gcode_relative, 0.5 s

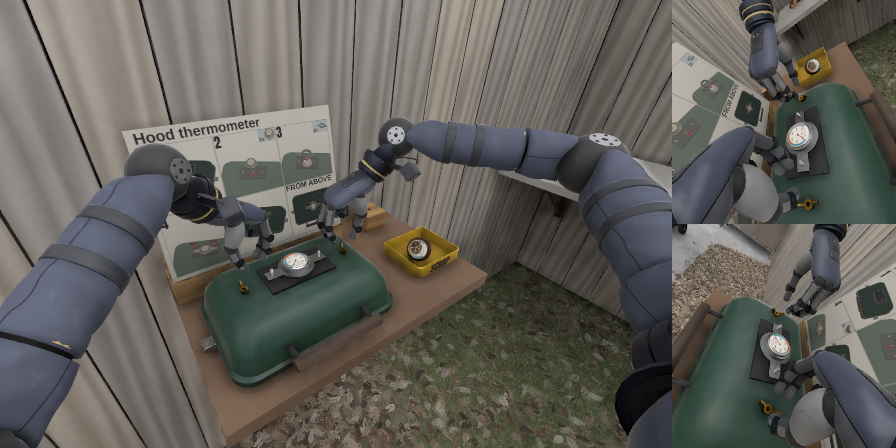R 577 -247 114, 0 0 -100, 46 89 0, 25, tips 15 27 124, 24 66 125, 6 67 125, -10 40 66, -21 39 59. L 606 -51 134, 0 -1 -100, -25 97 -1, 23, tips 15 -28 124, 24 -66 125, 6 -66 125, -10 -40 66, -21 -39 59. Camera 181 141 486, 62 -58 -53, -67 -74 2

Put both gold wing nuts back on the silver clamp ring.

T1 G91 G1 X-0.2 Y0.3 Z-0.1
T2 G91 G1 X2.1 Y20.5 Z-19.1 A-0.2 B-0.1 C-14.1 S25.1
